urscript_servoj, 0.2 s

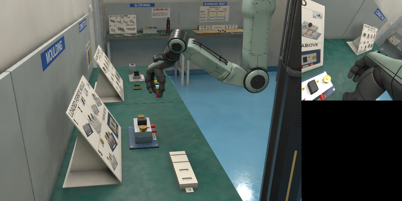R joints -17 -10 134 -33 -101 48, 440 9 193, 0 0 -100, 72 -69 0, 40, tips 20 27 149, 30 85 150, 8 85 150, -13 49 79. Torso joints 758. Base. Camera 176 1168 597, 23 -91 -35, -97 -24 -1
servoj([-0.3008, -0.1802, 2.3361, -0.5672, -1.7690, 0.8430])
rq_move(167)
set_thumb([0.020, 0.027, 0.149])
set_index([0.030, 0.085, 0.150])
set_middle([0.008, 0.085, 0.150])
set_ring([-0.013, 0.049, 0.079])
set_torso([0.758])
set_base([0.000, 0.000, 0.0000])

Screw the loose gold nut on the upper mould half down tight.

halt
